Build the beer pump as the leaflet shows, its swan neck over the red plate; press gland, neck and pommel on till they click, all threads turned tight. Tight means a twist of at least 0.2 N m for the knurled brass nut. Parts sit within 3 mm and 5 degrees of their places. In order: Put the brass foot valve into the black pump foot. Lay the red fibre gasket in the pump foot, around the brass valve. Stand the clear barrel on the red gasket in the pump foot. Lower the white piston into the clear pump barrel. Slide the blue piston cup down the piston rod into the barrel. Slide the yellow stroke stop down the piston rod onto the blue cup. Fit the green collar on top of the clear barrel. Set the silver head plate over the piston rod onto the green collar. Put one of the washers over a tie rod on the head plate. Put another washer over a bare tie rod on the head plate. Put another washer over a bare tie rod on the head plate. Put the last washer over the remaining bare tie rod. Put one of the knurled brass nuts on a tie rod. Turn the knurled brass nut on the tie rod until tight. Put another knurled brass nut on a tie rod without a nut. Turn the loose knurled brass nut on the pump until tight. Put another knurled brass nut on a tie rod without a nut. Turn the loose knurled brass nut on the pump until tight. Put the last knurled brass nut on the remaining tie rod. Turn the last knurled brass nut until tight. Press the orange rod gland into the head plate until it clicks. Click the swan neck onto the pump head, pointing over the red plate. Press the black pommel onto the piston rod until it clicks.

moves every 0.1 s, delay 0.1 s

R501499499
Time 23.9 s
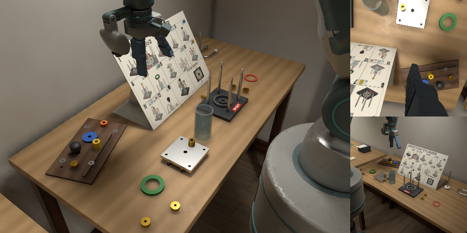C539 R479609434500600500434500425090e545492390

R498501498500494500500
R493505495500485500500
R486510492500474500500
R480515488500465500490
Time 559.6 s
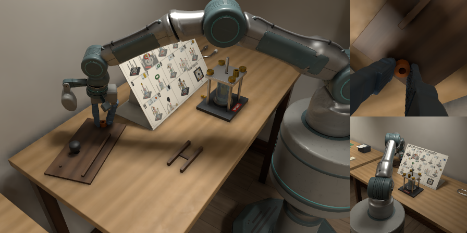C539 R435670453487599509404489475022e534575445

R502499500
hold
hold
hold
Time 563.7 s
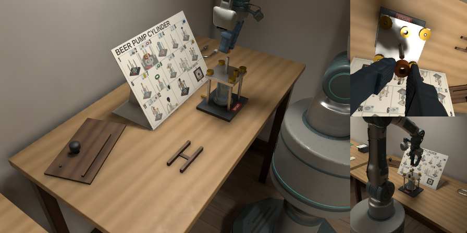C539 R541616484481598495444485418021e627514441

hold
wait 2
R500499500
hold
R500499500
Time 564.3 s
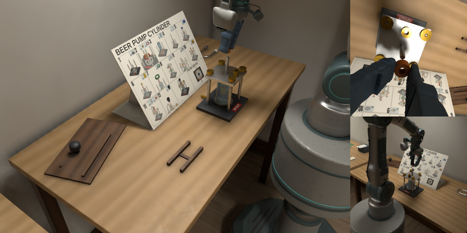C539 R541616484482598495445485418021e626514442

hold
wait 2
R501500499
R502501499
R503503498
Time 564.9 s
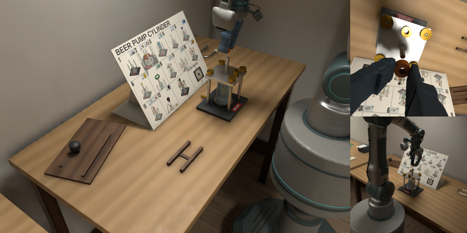C539 R541617484482598495445485418021e626514442

R503503498
R503503498
R503503498
R504503498
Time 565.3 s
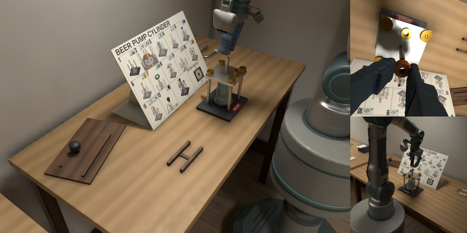C539 R542618483482598495445485418021e626514442

R503503498
R502503499
R502504499
R502505499
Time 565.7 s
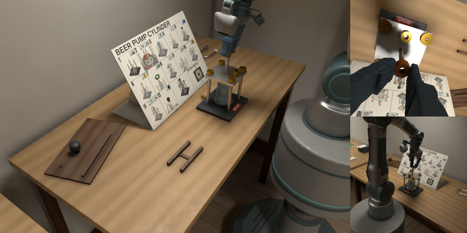C539 R543620483482598495445485418021e626514442

R501505499
hold
R501501500
hold
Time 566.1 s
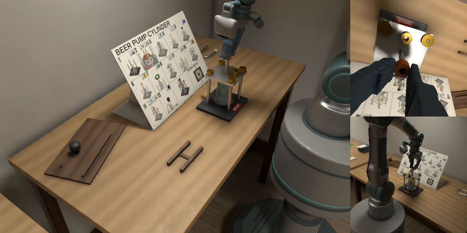C539 R543622483482598495445485418021e625514442

hold
hold
R500507499
R501516499
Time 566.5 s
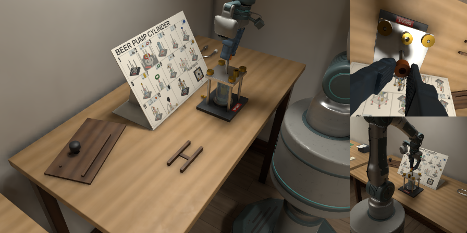C539 R543622483482598495445485418021e625514442

R501523499
R501523499
R501520499
R502514499
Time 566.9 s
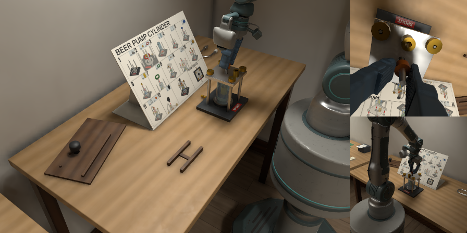C539 R543633483482598495445485418021e620514446

R501508499
R501503500
R501502500
R501503500
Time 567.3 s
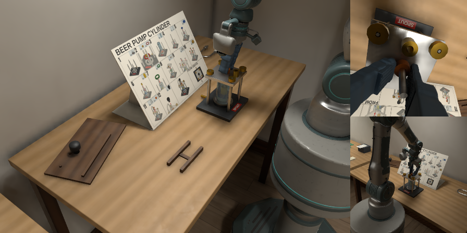C539 R543636483482598495445485418021e618514447

R501503499
R501504499
R501506499
R501507499
R501509499
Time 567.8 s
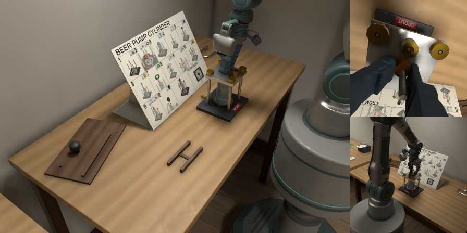C539 R543636483482598495444486418021e618514447

R500510500
hold
hold
R500507500
R500504500
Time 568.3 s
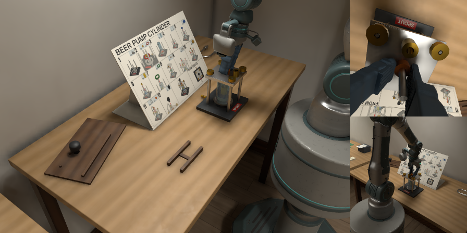C539 R543636483482598495444486418021e618514447

R500501500
R500498500
hold
R500497500
hold
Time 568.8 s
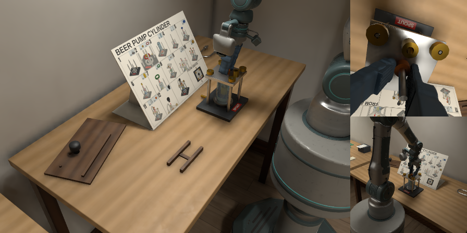C539 R543636483482598495444485418021e618514447

hold
hold
R501499499
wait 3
R501499499500500500510
R501499499500500500509
hold
R501499500
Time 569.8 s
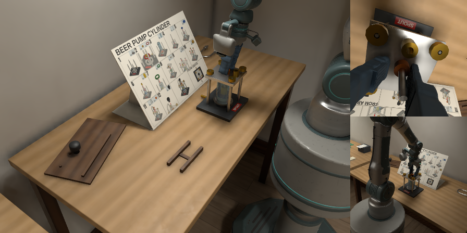C539 R543636482482598495444485418031e618514447

hold
R500498500
R500497500
hold
hold
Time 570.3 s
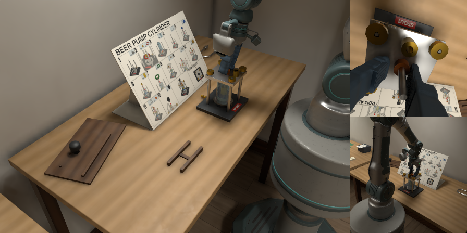C539 R543636483482598495445485418031e618514447

hold
R501486499
R501473499
R501461500
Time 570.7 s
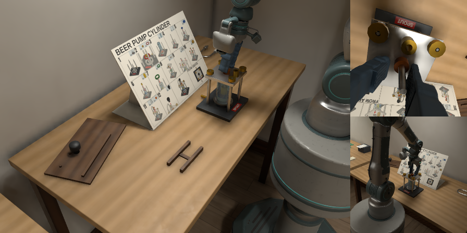C539 R543631482482598495444485418031e622514445

R500458504500501500500
R499467513500505500500
R498482523500509500500
R496496537499515499500
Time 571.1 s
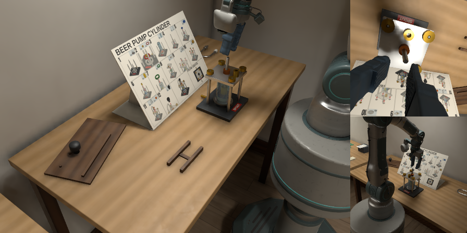C539 R542618488481598496439485422031e625514442

R495503548499519499500
R495507555500521500500
R495507556501522501497
R495507556501523501500
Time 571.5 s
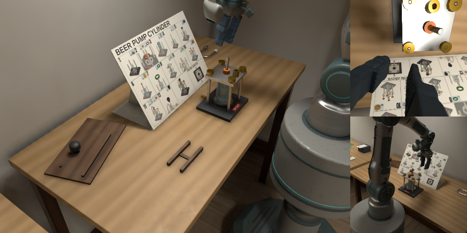C539 R539620509481598500419484443031e615515452

R495507556500523501496
R494508556500523501500
R494508556501522501500
R494508556501522502500
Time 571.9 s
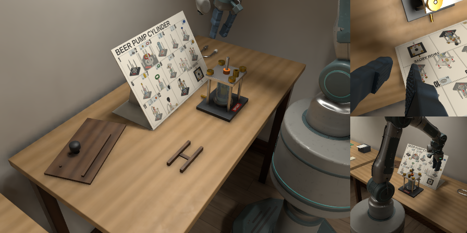C539 R537623533481598505405483472027e606519465

R494507556501523503497
R494507556501523503500
R494507556501522503500
R494510555500521503500
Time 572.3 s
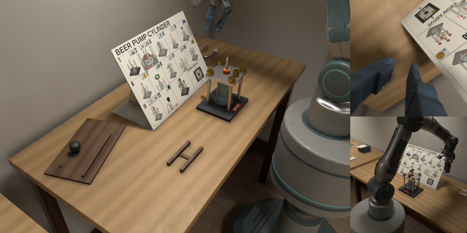C539 R534627557480597511402480504024e599526480

R495515552500521503500
R495526546501519503500
R495535540501516503500
R495542535501514503500
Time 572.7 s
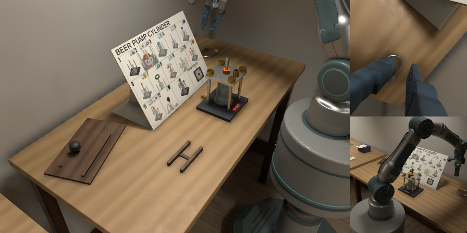C539 R532637577480597515408476530024e593536494

R496544533501514503500
R497544532501513503500
R496542530501512503500
R496534525501510502500
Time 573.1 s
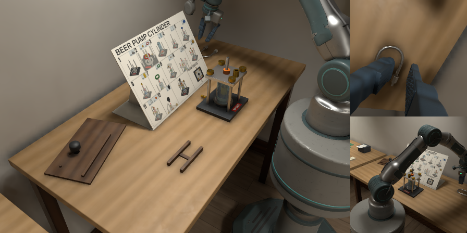C539 R530656591480596519416473547024e587549507

R497525518501508502500
R499512509
hold
hold
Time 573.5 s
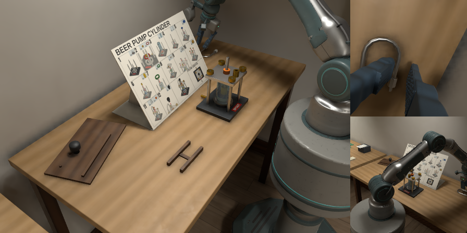C539 R530663596480596520420472553024e586554511

hold
hold
hold
R499499498
R499499497
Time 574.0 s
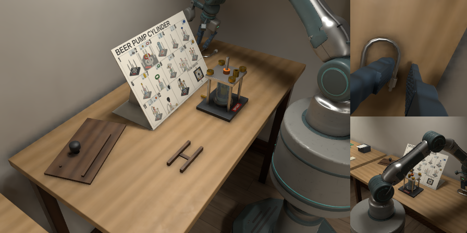C539 R529663596479596521420471553024e586554511

hold
hold
hold
R504501504499500498500
R508505509498501497500
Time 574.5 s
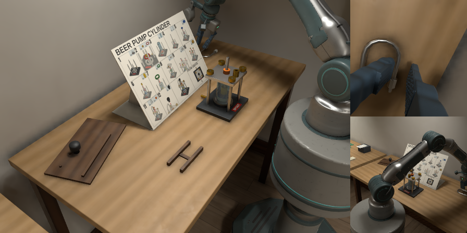C539 R529663596480596521420472553024e585555511

R510508513497501496500
R510508513497500496500
R508509511498500496500
R507512508499500497500
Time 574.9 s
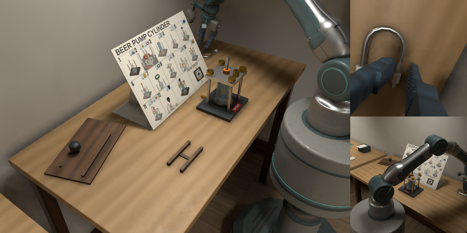C539 R533667601485598516419479554024e585562517

R504513504
R502514500500500500484
R500508499503500504500
R500502498505500507500
